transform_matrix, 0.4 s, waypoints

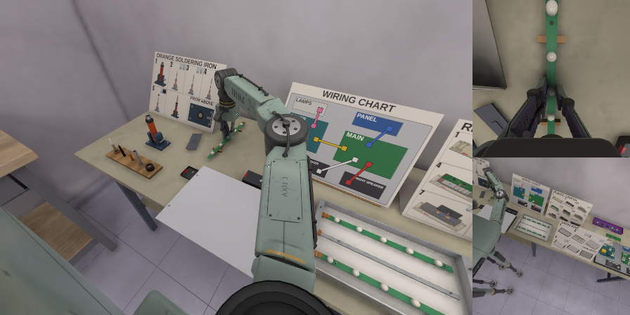R 790 387 26, 0 0 -100, -3 -100 0, 15. Base. Camera 228 39 527, 63 34 -70, 48 -88 0
matrix: 1.000 -0.030 -0.002 0.790 -0.030 -1.000 0.002 0.387 -0.002 -0.002 -1.000 0.026; gripper: 0.015
base: 0.000 0.000 0.000

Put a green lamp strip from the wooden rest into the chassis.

matrix: 1.000 -0.021 -0.003 0.787 -0.021 -1.000 0.003 0.384 -0.003 -0.003 -1.000 0.064; gripper: 0.000
